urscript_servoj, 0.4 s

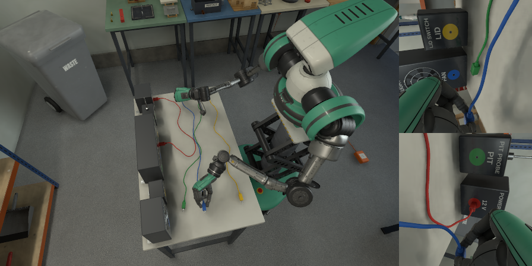R joints 26 27 -27 106 -25 -87 1, 549 -320 879, 6 -80 -60, 100 7 1, 3, tips 15 33 125, 17 58 126, 7 44 63, -10 41 57, -22 41 52. L joints 31 33 -35 105 -19 -91 8, 546 316 874, 4 80 -60, -100 6 1, 3, tips 15 -35 124, 16 -61 125, 7 -45 66, -10 -42 58, -22 -41 53. Torso joints 249. Base. Camera 620 569 1801, -12 -55 -83, -98 21 0
servoj([0.4546, 0.4642, -0.4715, 1.8517, -0.4298, -1.5200, 0.0152]) # right
rq_move(248) # right
set_thumb([0.015, 0.033, 0.125]) # right
set_index([0.017, 0.058, 0.126]) # right
set_middle([0.007, 0.044, 0.063]) # right
set_ring([-0.010, 0.041, 0.057]) # right
set_little([-0.022, 0.041, 0.052]) # right
servoj([0.5441, 0.5738, -0.6177, 1.8347, -0.3238, -1.5848, 0.1397]) # left
rq_move(248) # left
set_thumb([0.015, -0.035, 0.124]) # left
set_index([0.016, -0.061, 0.125]) # left
set_middle([0.007, -0.045, 0.066]) # left
set_ring([-0.010, -0.042, 0.058]) # left
set_little([-0.022, -0.041, 0.053]) # left
set_torso([0.249])
set_base([0.000, 0.000, 0.0000])

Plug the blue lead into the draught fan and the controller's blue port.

servoj([0.4740, 0.4485, -0.4650, 1.9541, -0.2015, -1.4356, -0.1384]) # right
rq_move(255) # right
set_thumb([0.016, 0.049, 0.120]) # right
set_index([0.019, 0.043, 0.120]) # right
set_middle([0.007, 0.045, 0.063]) # right
set_ring([-0.010, 0.042, 0.057]) # right
set_little([-0.021, 0.041, 0.051]) # right
servoj([0.4008, 0.8087, -0.4432, 1.9821, 0.0211, -1.2847, 0.0147]) # left
rq_move(255) # left
set_thumb([0.016, -0.044, 0.121]) # left
set_index([0.017, -0.052, 0.122]) # left
set_middle([0.007, -0.045, 0.064]) # left
set_ring([-0.010, -0.043, 0.056]) # left
set_little([-0.021, -0.041, 0.052]) # left
set_base([0.000, 0.000, 0.0001])
